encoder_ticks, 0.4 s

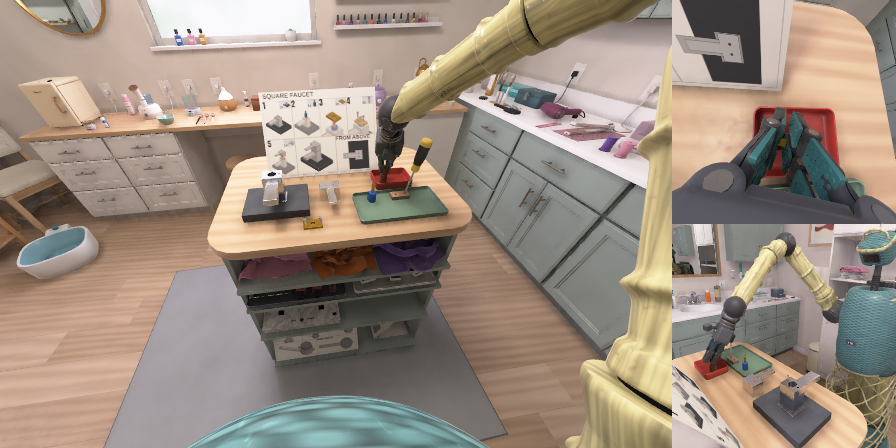R joints 142 15 19 96 118 34 59, 892 -226 69, 49 -8 -87, -17 -99 -1, 8. Torso joints 503. Base. Camera 132 -34 463, 76 -2 -65, -4 -100 -2
3665,2214,2269,3143,3394,2430,2723,8,503,0,0,2048

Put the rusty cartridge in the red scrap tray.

3666,2214,2269,3144,3393,2429,2724,30,503,0,0,2048
